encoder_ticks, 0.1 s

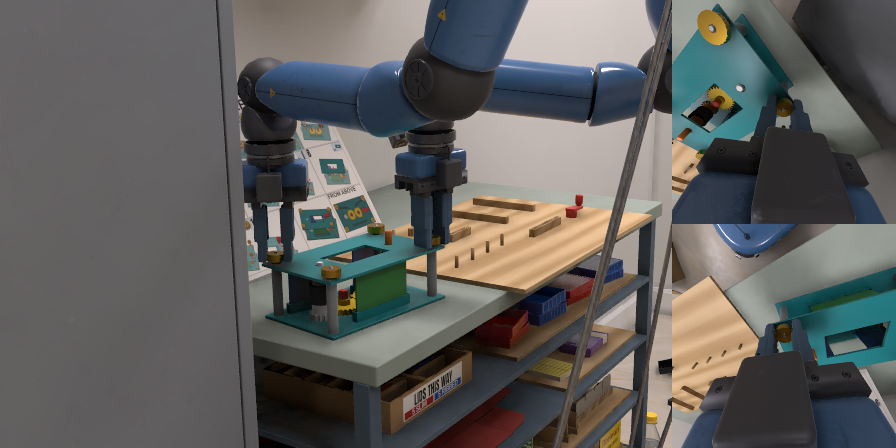R joints -23 -5 103 0 -97 -136, 378 -92 93, 0 0 -100, 36 93 0, 23. L joints -18 20 71 0 -92 136, 534 72 96, -1 1 -100, 88 48 0, 23. Torso joints 833. Base. Camera -204 1116 451, 51 -83 -24, -86 -51 -4
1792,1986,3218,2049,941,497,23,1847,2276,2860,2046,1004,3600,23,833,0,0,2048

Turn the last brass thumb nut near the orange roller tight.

1792,1986,3217,2049,941,531,0,1849,2276,2858,2048,1006,3564,0,833,0,0,2048
